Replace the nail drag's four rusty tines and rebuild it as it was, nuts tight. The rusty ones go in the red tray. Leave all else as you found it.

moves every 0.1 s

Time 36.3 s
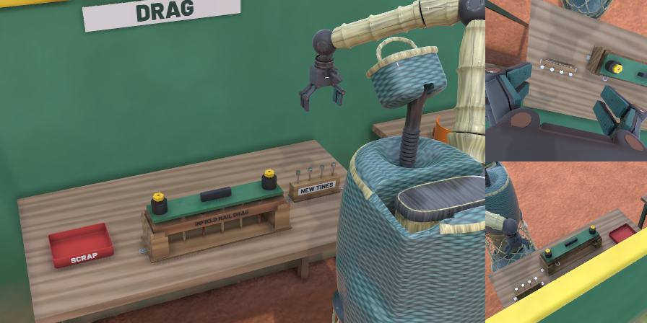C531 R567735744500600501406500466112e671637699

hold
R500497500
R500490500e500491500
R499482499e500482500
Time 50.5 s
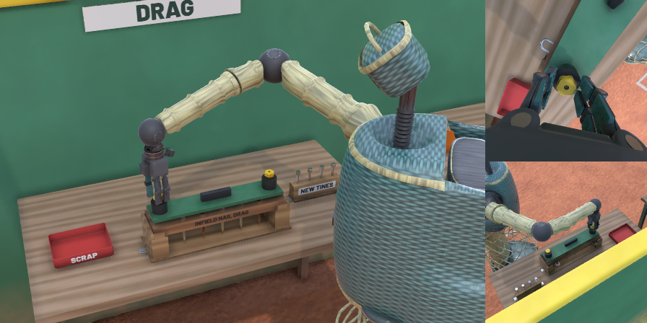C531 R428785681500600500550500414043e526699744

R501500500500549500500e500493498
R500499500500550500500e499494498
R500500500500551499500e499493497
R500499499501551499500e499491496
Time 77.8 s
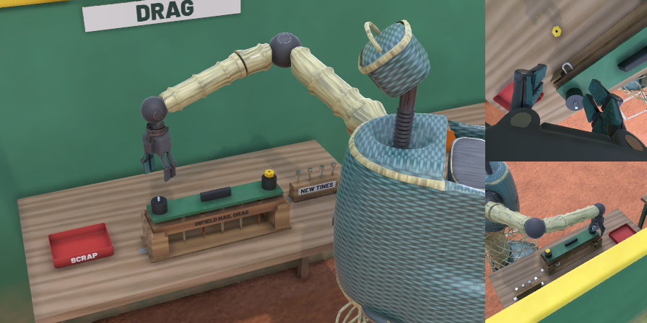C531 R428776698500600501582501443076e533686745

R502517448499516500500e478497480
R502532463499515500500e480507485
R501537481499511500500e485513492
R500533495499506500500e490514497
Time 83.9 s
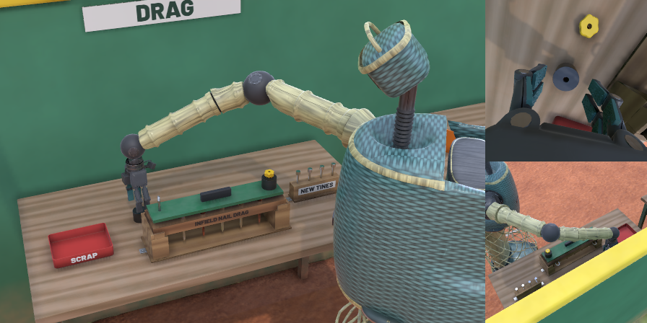C531 R404817723500600500544501410075e513715735

R501439501500527499500
R503438500500529499500e510462502
R506438499500531499500e514463504
R518442498500533499500e521459508
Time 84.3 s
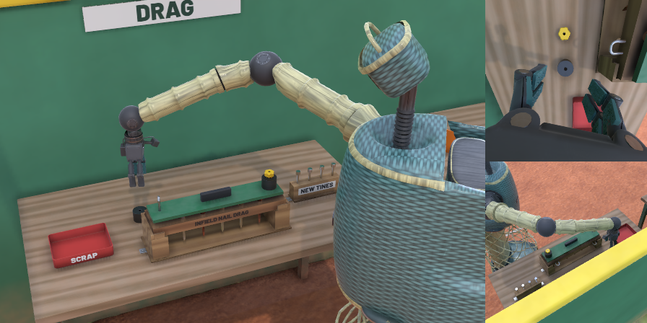C531 R406790722500600500499500400075e518699737

R531448499500536500472e530457514
R545462499500537500500e539461520
R555475499500535499500e545466523
R561488499499532499500e547472523
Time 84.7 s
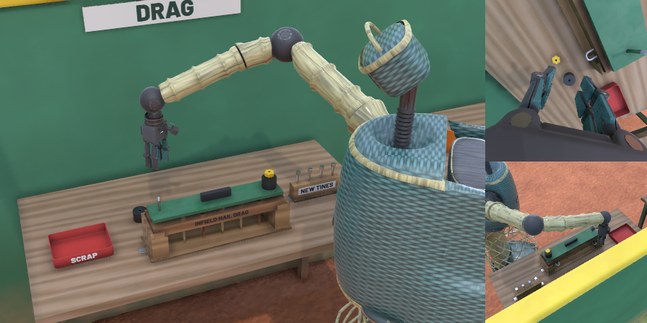C531 R427775722499600501447500415047e535681745

R563495498499530499500e548477522
R564498498500529499500e548481521
R563498498500528499500e548484519
R564498498499528498500e549487517
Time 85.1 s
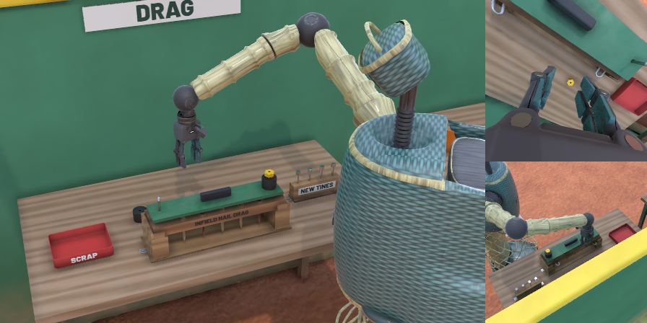C531 R454774721498600501416499446047e557671754

R564498498499528498500e551489516
R563498498500528499500e551492515
R563498498500528499500e553495514
R564499498500529499500e555499513
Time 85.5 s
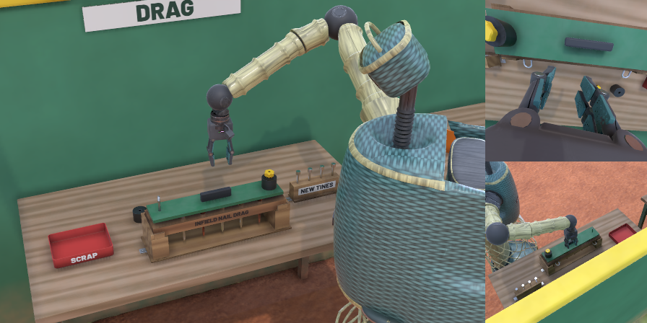C531 R482773720498600500401498487047e581668761

R564499498500529498500e556504513
R562498498500527498500e557510513
R560499498500527499500e559515512
R555500498500525499500e555519510
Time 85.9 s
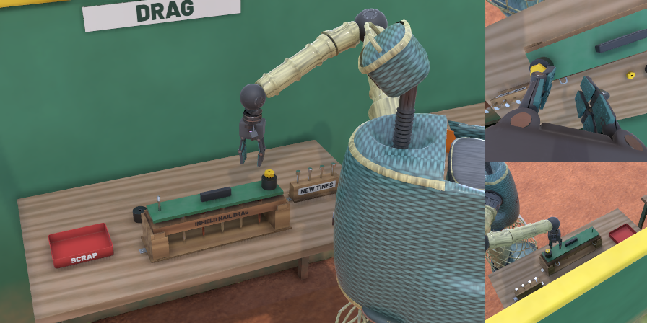C531 R509773719498600500404498529047e608672767

R548501498500523499500e549523508
R534506498500518498500e533520506
R516510499500511498500
R504510500500507499500
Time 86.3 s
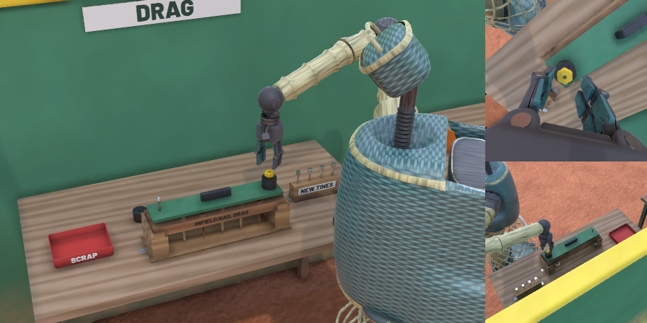C531 R521776718499600500413499550047e623681770

R501506499
R502502499500501499500
R501501500
hold
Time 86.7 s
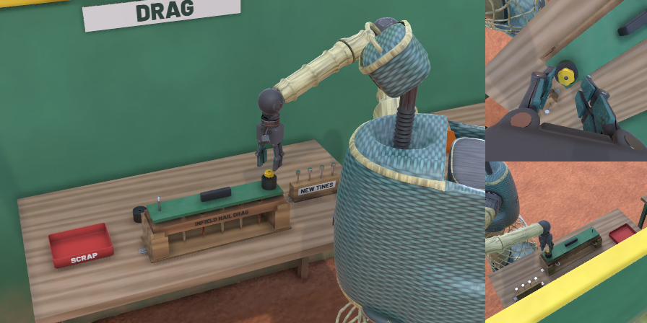C531 R521777718500600500415500552047e622681770

hold
R500499499
hold
hold
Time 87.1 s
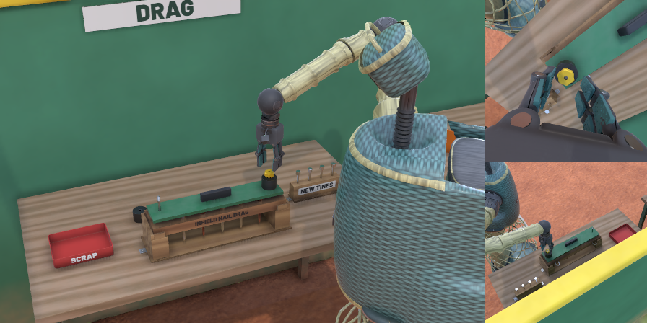C531 R521777718500600500415500552047e622681770

R500505498
R500513496
R500517496
R500515498e495505503
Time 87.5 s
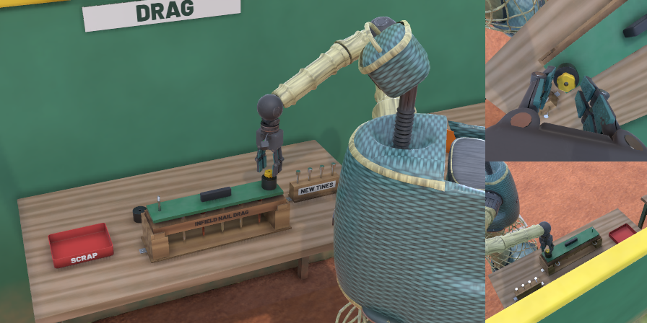C531 R521783717500600500414500552047e619680770

R500511499
R500506500
R500503499
hold
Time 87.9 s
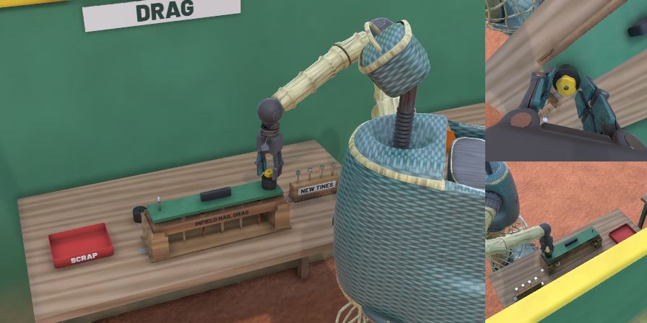C531 R521786717500600500415500552047e618681770

hold
R500499500500500500460
R500499500500500500460
R500500500500500500460
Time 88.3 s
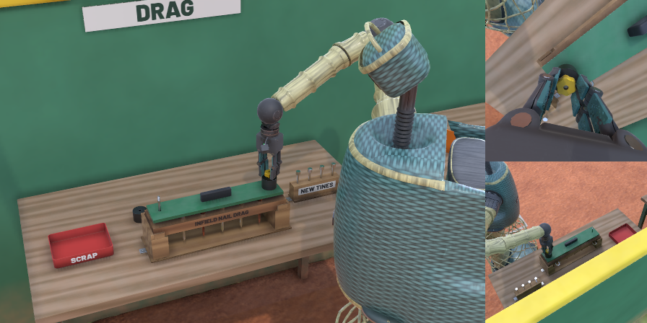C531 R521785717500600500415500552031e618681770

R500500499500500500468
hold
hold
R500500499500479500500e502505502
R500500499500458500500
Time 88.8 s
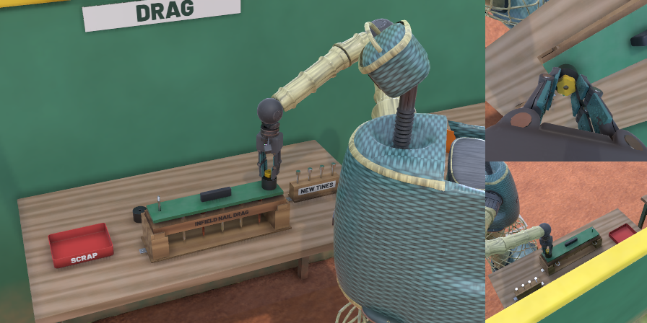C531 R521785717500600500405500532031e618682771

R500500499500452500500e502508503
R500500499500451500500e504515505
R500500499499450500500e508534510
R500500499499451500500e509540511
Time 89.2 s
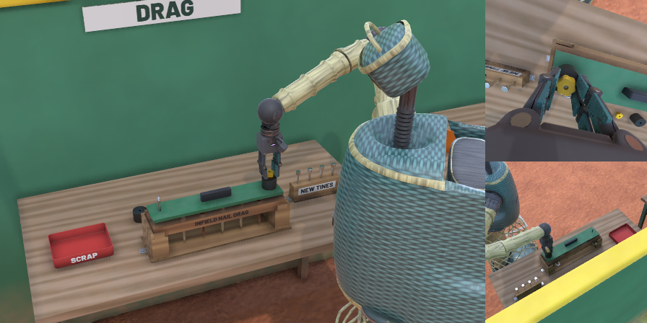C531 R521785717500600500409500458031e620690773

R500500499499451500500
R500500499499451500500e503510502
R499500499499451500500
R500500499499451500500
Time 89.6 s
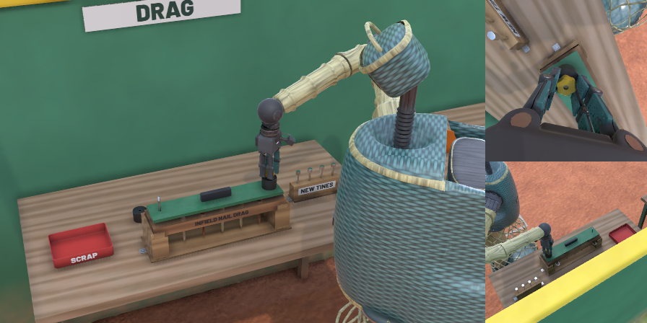C531 R521785717500600501462501408031e621696774

R500500499499450500500e502505501
R500500499499450500500
R500500499499451500500
R500500499499451500500e501504500
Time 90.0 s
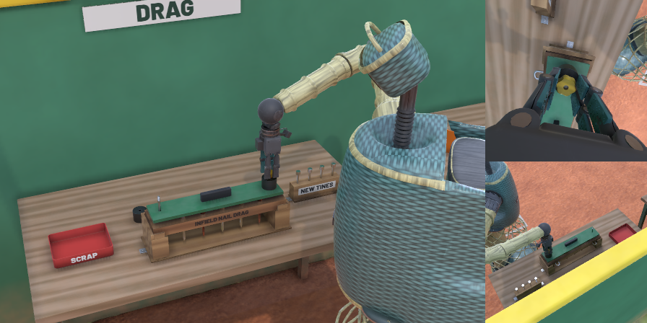C531 R521785717499600501536501407031e622697775

R500500499499451499500
R500500499499451499500e500504501
R499500499499450499500
R499500499499450499500
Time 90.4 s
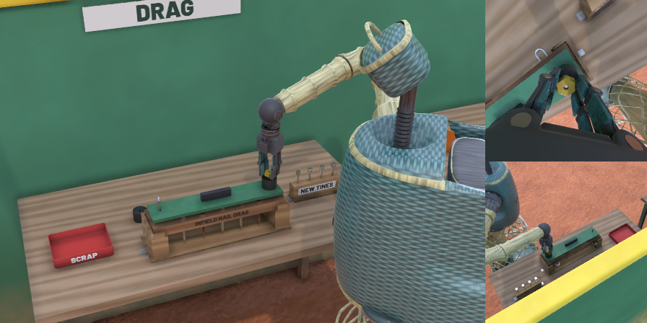C531 R521785717499600501590501457031e622698775

R500500499499451499500e499501500
R500500499499451499500
R500500499499451499500e496500499
R500501499500451499500
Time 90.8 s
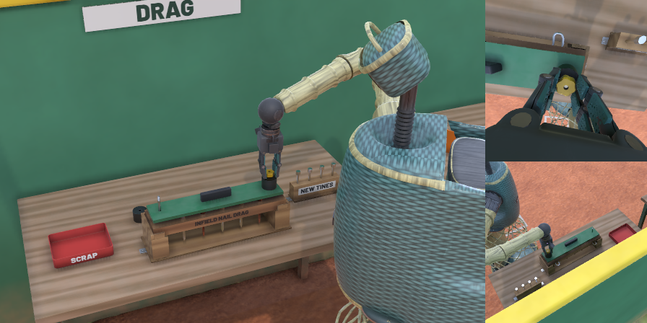C531 R521785717499600500595501531031e623699775

R500501498500451499500e497500500
R500501498500451499500
R500501499500450499500
R500501499500450499500
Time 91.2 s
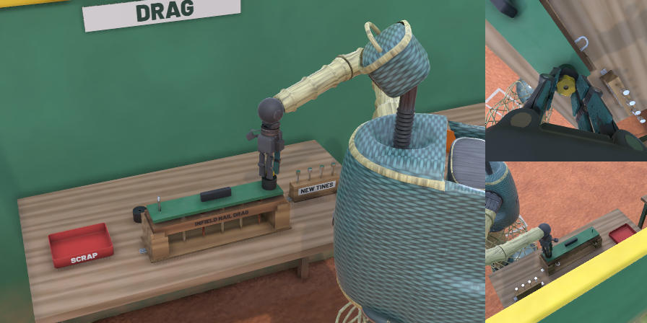C531 R521785717499600500548501588031e623700775

R500501499500451500500e499500500
R500501499500451500500e498502500
R500501499500470500512
R500501499500509500500
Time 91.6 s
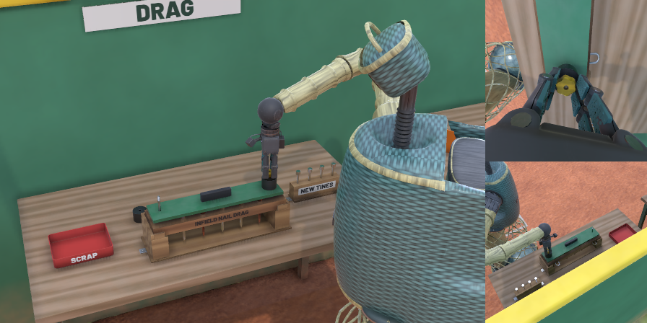C531 R521785717500600500499500600039e623700775

R500501499501539500500e498499500
R500499499501549500500
R500499499500549500500
R500499499500549500500e501499500
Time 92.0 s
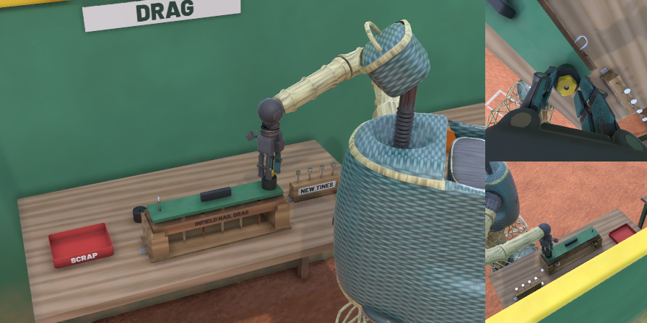C531 R521785717500600500565500576043e622699775

R500500499500549500500
R500500500500550500500e499499499
R499499500500550500500
R500499499500549500500e499498499
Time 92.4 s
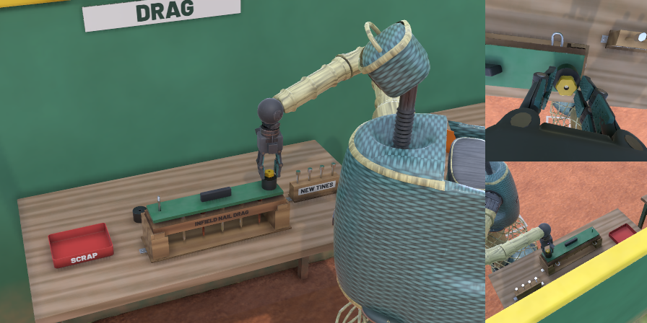C531 R521785717499600500600501509043e622699775

R500500499500549500500e500501500
R500500499500549500500
R500500500500549499500e499498500
R500499499501549499500
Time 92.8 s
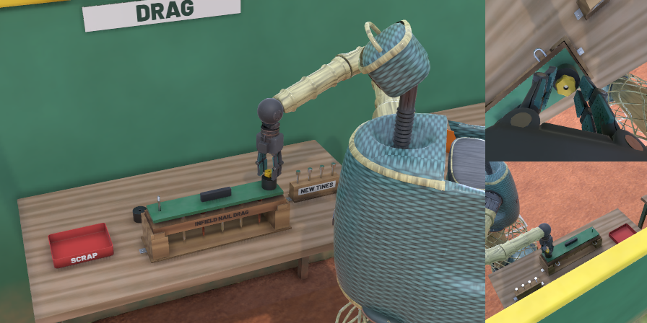C531 R521786717500600500579500439043e622698775

R500499499501549500500e500499500
R500499499500550500500
R500500500500550500500
R499500500501549500500e499498500
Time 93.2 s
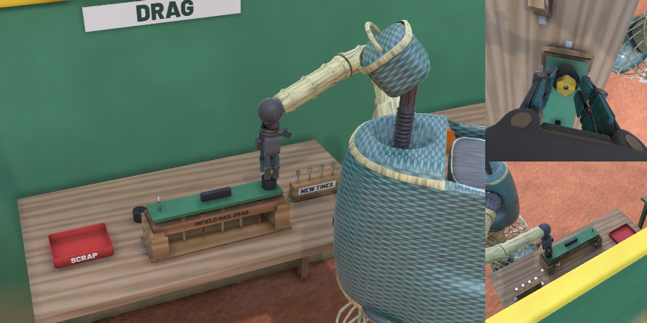C531 R521785717500600500515500401043e622697775

R500500499500549500500
R501500499500549500500
R500500500500549500500e498497499
R499500499500549500500
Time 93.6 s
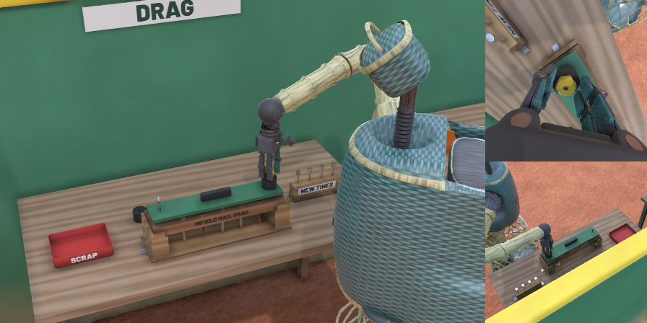C531 R521786717500600500443500418043e622696775

R500499499500550500500e499499499
R500499499500549500500
R500500500500549500500e499498499
R500500500500549500500e499500499
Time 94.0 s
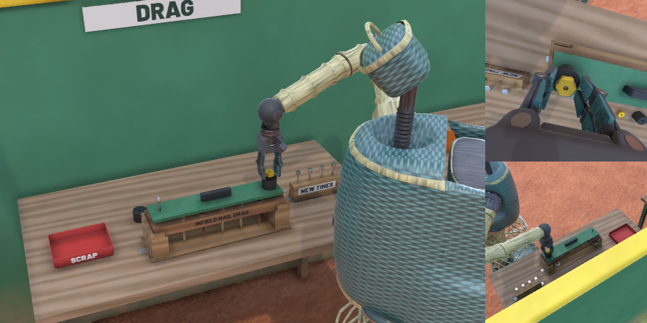C531 R521786717500600500402500480043e622695774

R500499499500549500500
R500499499501549500500e499498500
R500500499501547499460
R500500500500515500460
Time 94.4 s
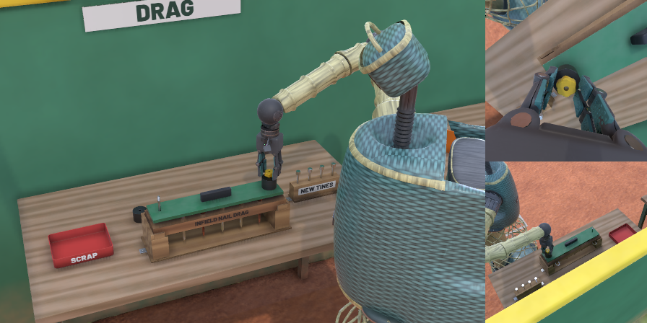C531 R521785717500600500411500545034e621694774

R500499500500475500460
R500500500500455500490e500505501
R500500500500451500490
R500500500499450500490
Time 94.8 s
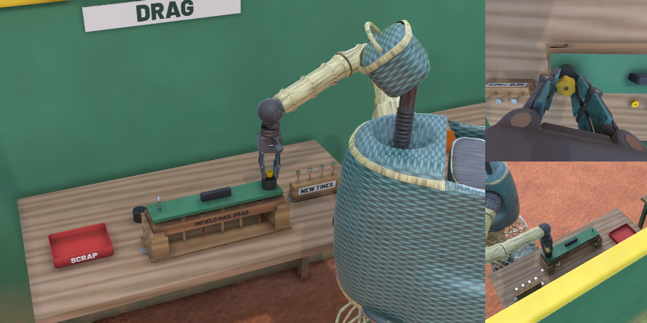C531 R521785717500600500402500482031e621695774

R500500500499449500500e501502500
R500500500500450500500e501504501
R499500499500451500500
R499500499500451500500e500503501
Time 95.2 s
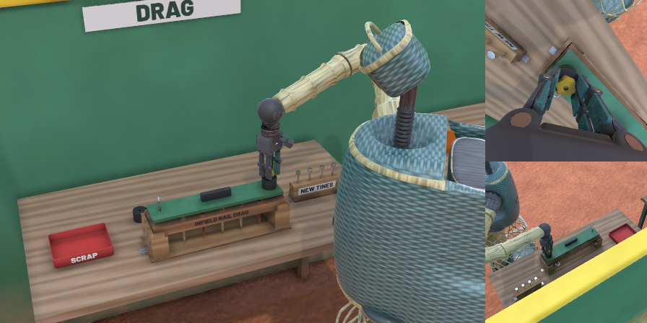C531 R521785717500600500442500419031e621696774

R499500499500451500500
R499500499499451500500
R499500499499450500500
R499500499499450500500e503505502
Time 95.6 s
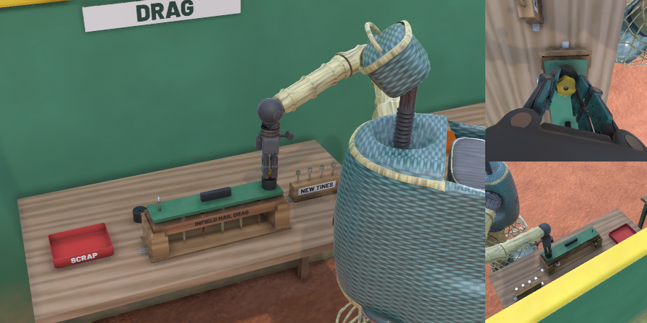C531 R521785717500600501514501401031e621696774

R499500499499451500500
R499500499499451500500
R499500499499451500500e502504501
R499500498499451500500
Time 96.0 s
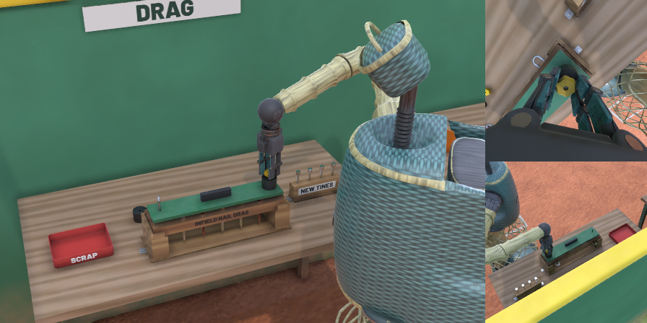C531 R521785717500600501578501437031e622698775

R499500498499451500500
R499500498499450499500e499504501
R499500498499450499500
R499500498499451499500
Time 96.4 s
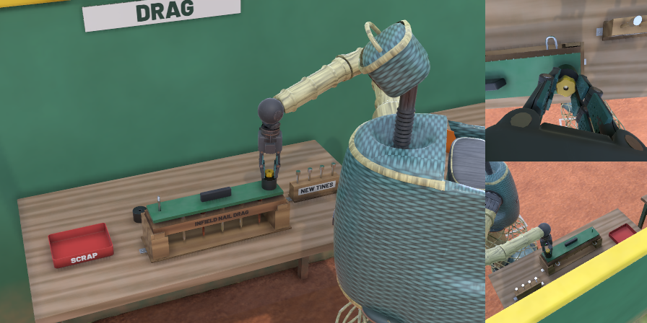C531 R521785717499600501600501508031e622700775

R500500498499451499500
R500500498499450499500
R500500498499450499500
R500500498500451499500e499501501
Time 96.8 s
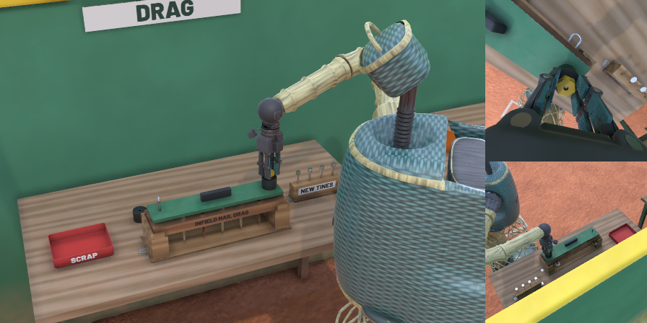C531 R521785717499600500567500575031e622699775

R500501498500451500500
R500501498500450500500
R500501498500451499500
R500501498500457499512e499502501
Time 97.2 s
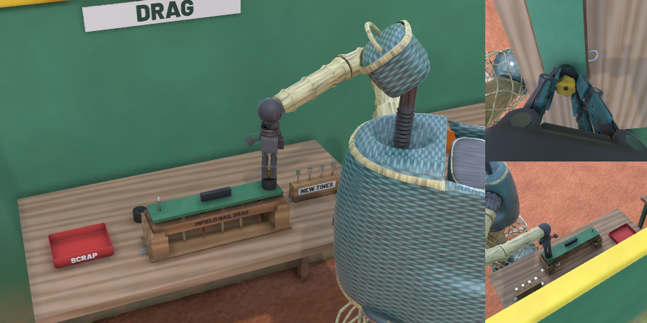C531 R521785717500600500499500600031e622699775

R500501499500476500500
R500501499500493500500
hold
hold
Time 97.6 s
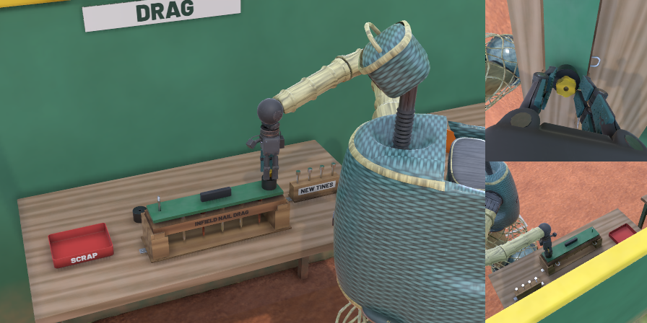C531 R521786717500600500485500599044e622701775

R501499499500500500500
hold
hold
hold
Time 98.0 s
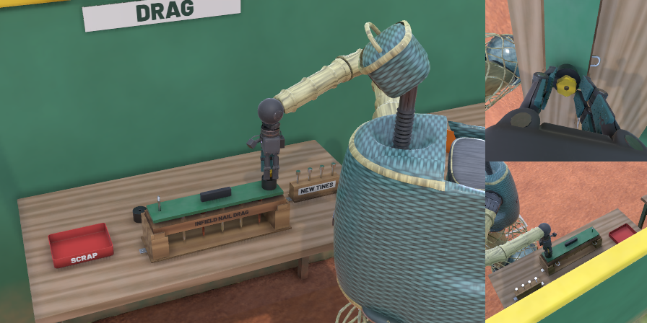C531 R521785717500600500485500599044e623701775

R499500499500521500500
R500500500500542500500
R500499500500549500500
R500499499500549500500
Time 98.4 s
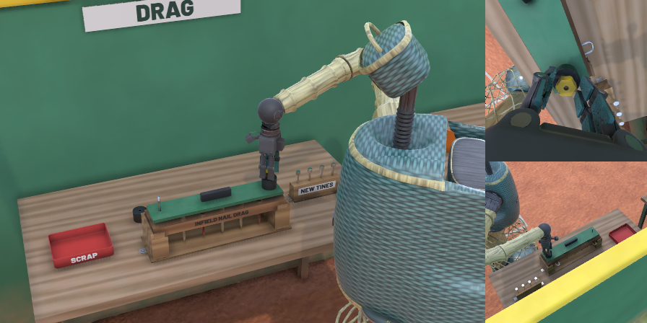C531 R521785717500600500544500590044e623700775

R500500499500549500500e500499500
R500500499500549500500
R500500499500549500500e497499499
R500500499500549499500
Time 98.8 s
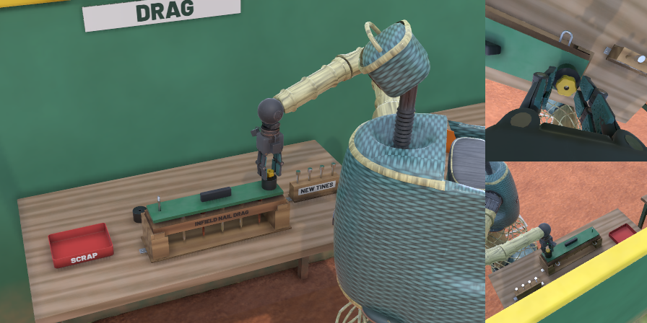C531 R521785717500600500593500536044e622699775

R500500499500549500500e499498499
R500499500501549500500e501499500
R500499500501549500500
R499499499500549500500e499499500
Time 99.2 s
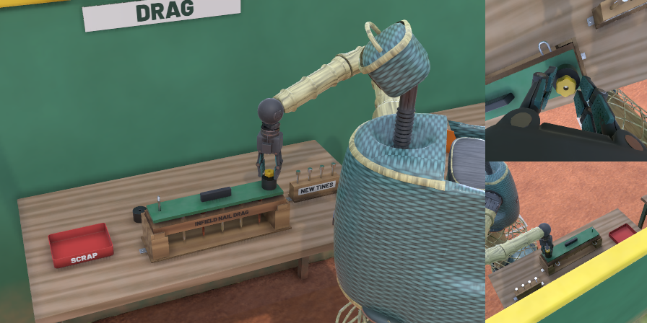C531 R521785717500600500593501462044e622698775

R499500499500549500500
R500500500500549500500
R501499500500549500500e500501499
R500499499500549500500
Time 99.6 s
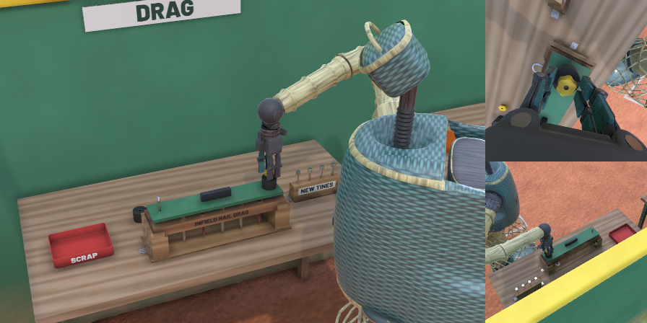C531 R521785717499600500541500409044e622698775

R500500499500549500500e499497499
R500500499500549499500e499498500
R500500499500549499500
R500500500501549500500e499499500
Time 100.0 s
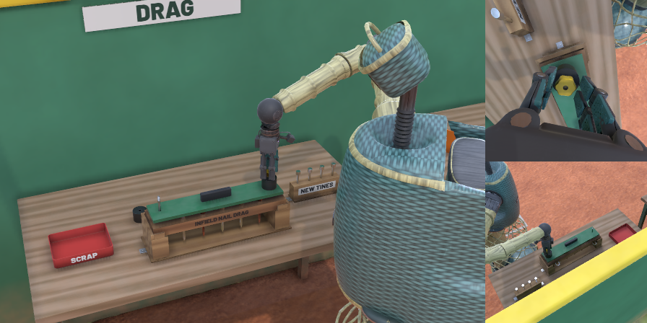C531 R521785717500600500468500405044e622696775

R500500500501549500500
R500500499500549500500
R500499499500549500500e501499500
R500499499500549500500
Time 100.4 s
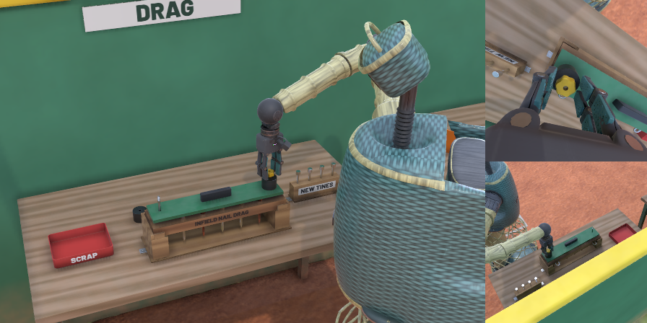C531 R521785717500600500412500453044e621696774

R500500500500549500500e501499500
R500499500500549500500
R500499499500549500500e500498499
R500499499501549500500e500498500
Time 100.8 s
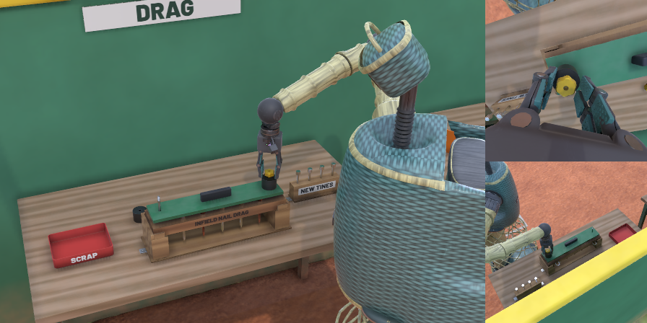C531 R521785717500600500404500526044e622695774

R500500499501530500460
R500500499500490500460
R500500499499461500460e500503500
R500500500500452500500
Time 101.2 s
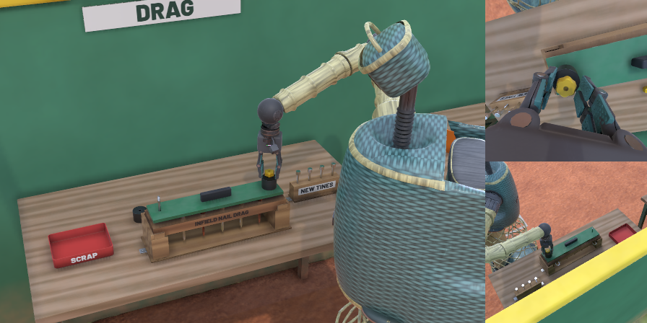C531 R521785717500600500400500505041e621695774

R500500500500451500500e501503501
R499499499500451500466
R500499499500451500500e501503501
R500499499500451500500
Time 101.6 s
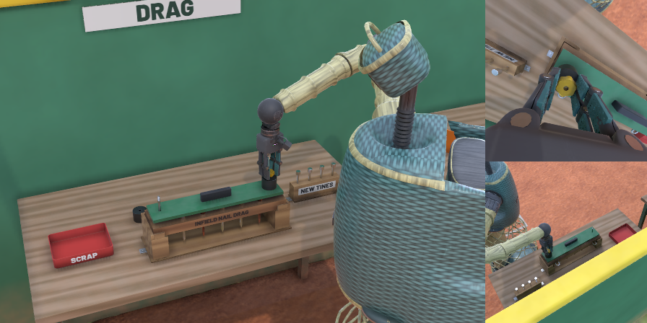C531 R521785717500600500424500435031e622696774

R500499499500451500500e499502500
R500499499500450500500
R500499499500450500500e502503501
R499499499500451500500
